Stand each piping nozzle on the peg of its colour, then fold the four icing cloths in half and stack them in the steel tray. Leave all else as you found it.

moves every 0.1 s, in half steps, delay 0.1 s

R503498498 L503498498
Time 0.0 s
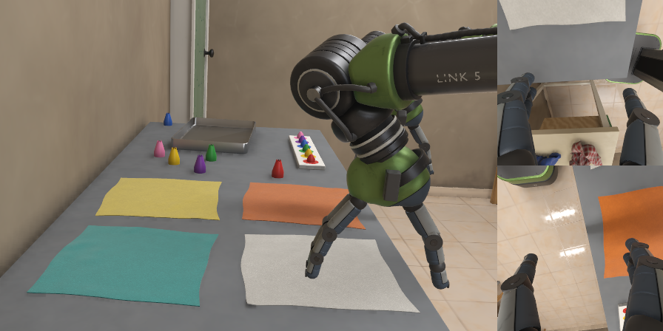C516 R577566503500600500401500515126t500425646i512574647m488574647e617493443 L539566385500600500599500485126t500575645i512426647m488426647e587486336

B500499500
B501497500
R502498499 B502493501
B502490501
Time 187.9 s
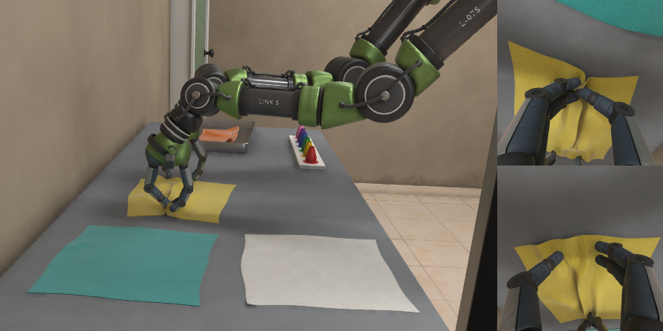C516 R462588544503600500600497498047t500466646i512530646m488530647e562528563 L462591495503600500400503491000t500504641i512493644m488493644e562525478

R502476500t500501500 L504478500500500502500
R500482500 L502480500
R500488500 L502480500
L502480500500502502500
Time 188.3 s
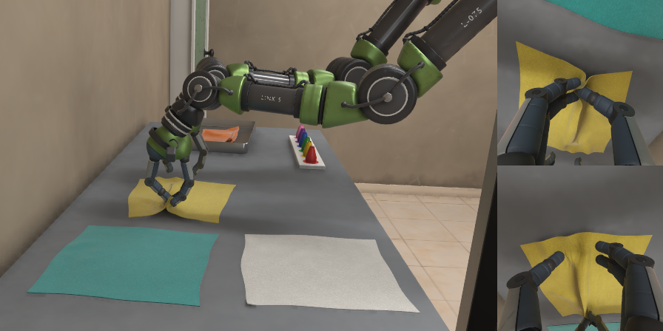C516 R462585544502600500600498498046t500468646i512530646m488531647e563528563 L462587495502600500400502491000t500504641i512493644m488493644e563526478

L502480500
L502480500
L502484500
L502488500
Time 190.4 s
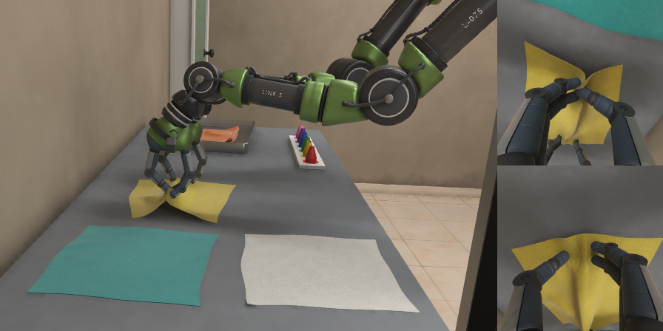C516 R462590543501600500600499499032t500475646i512524647m488524646e564529563 L462583495501600500400501492000t500504641i512493644m488493644e564526478

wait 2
R502500500
R502502500
R502504500
R502504500
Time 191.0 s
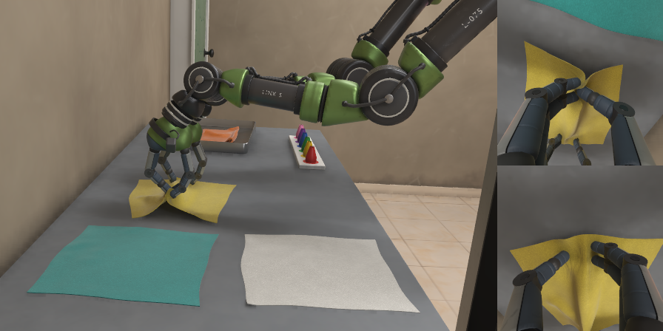C516 R462591543501600500600499499032t500475646i512524647m488524646e564529563 L462583495501600500400501492000t500504641i512493644m488493644e564526478

R502506500
R504508500
Ri500500499
R502506500
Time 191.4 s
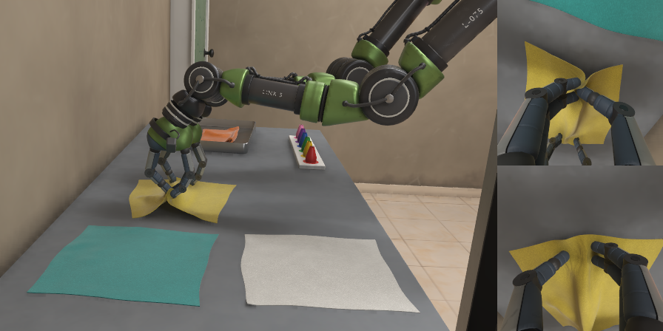C516 R462591543501600500600499499032t500475646i512524647m488524646e563529563 L462583495501600500400501492000t500504641i512493644m488493644e564526478

hold
Ri500499500
Rt500499500m500499500
R504506500
Rt500502499
Rt500509498i500494499m500494499
Rt500516495i500489497m500489497
Rt500517493i500487496m500486496
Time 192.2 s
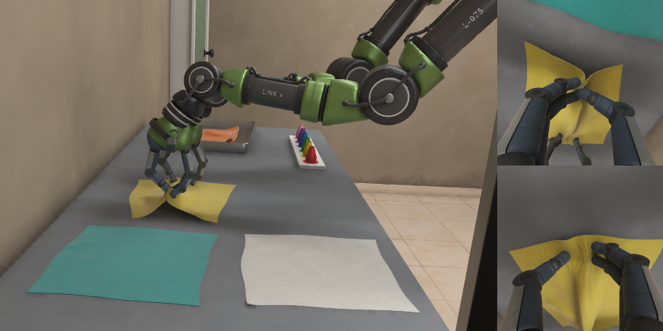C516 R462592543501600500600499499029t500478645i512524646m488524646e563529563 L462583495501600500400501492000t500504641i512493644m488493644e563526478

Rt500515494i500485496m500485496
R502504500t500489505i500502503m500504503
R502502500t500488507i500507504m500507504
R504504500t500493504i500504502m500504502
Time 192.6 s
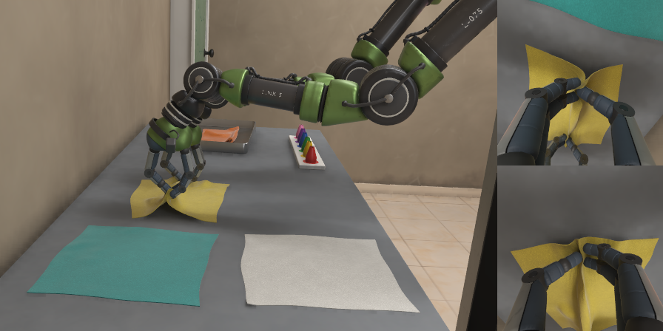C516 R462592543501600500600499499002t500493640i512513643m488512643e563529563 L462583495501600500400501492000t500504641i512493644m488493644e563526478

R506508500t500493503i500505503m500506503
Rt500492502m500506502
Rt500495502i500503502m500504502
Rt500495502i500503502m500504502
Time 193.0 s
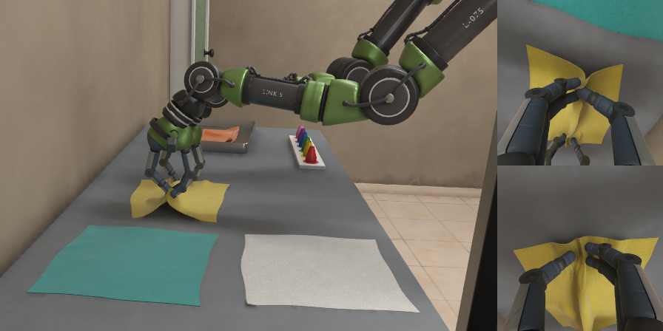C516 R462592543500600500600500499013t500484644i512515645m488515645e563529563 L462583495501600500400501492000t500504641i512493644m488493644e563526478

R504508500t500500501i500501501m500501501
Rt500506498i500496499m500496499
Rt500512495i500491497m500491497
Rt500512495
R502506500t500512494i500488496m500488496
Rt500508497
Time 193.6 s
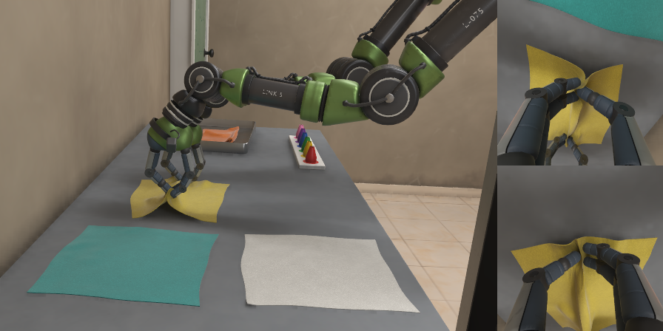C516 R463592543501600500600499499000t500493641i512512644m488510644e563529563 L462583495501600500400501492000t500504641i512493644m488493644e563526478

Rt500512494i500487495m500488495
Ri500488496
Rt500516491i500484494m500483493
Rt500517490i500484493m500482493
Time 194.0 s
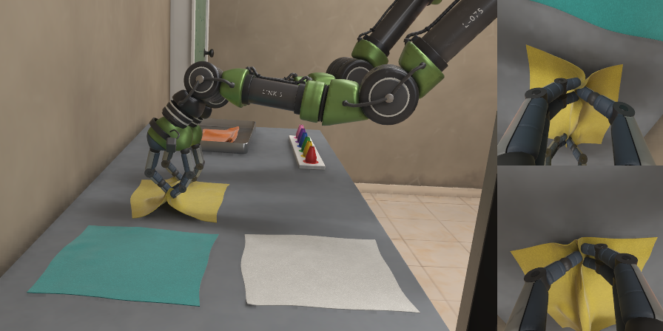C516 R462592543501600500600499499000t500495641i512509644m488510644e563529563 L462583495501600500400501492000t500504641i512493644m488493644e563526478

Rt500517490i500484493m500484493
Ri500484493
R502504502
Ri500483493
hold
Rm500484493
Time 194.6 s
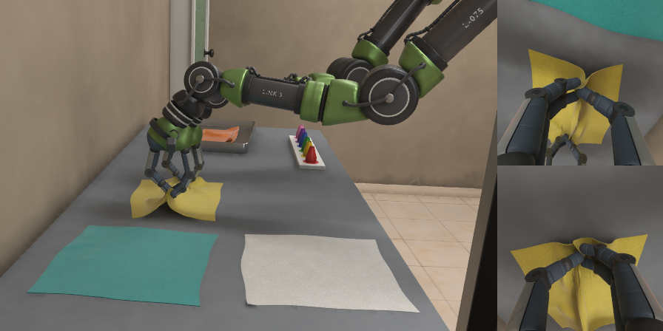C516 R462592543501600500600499499000t500496640i512507644m488506643e563529563 L462583495501600500400501492000t500504641i512493644m488493644e563526478

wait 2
R500502502i500483492m500484492 L502498500
R500498502 L502496500
R500490502 L502494500
R500482502t500518489 L502492498
R500474502 L504490498500500502500
R500468500500500502500 L506488498
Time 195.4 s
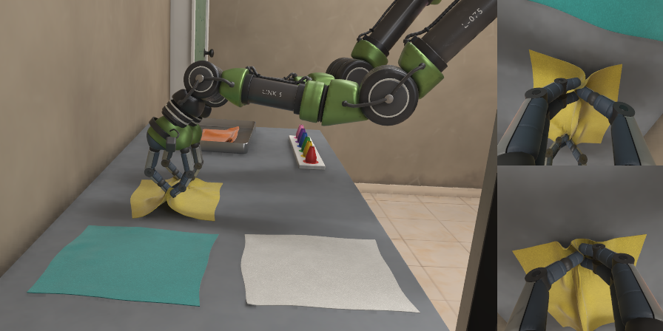C516 R462591543501600500600499499000t500496640i512506644m488506644e563529563 L462583495501600500400501492000t500504641i512493644m488493644e564526478

R502466500 L506488500
R502466500 L504488500
R500468502 L502490500
R498468502 L502490500
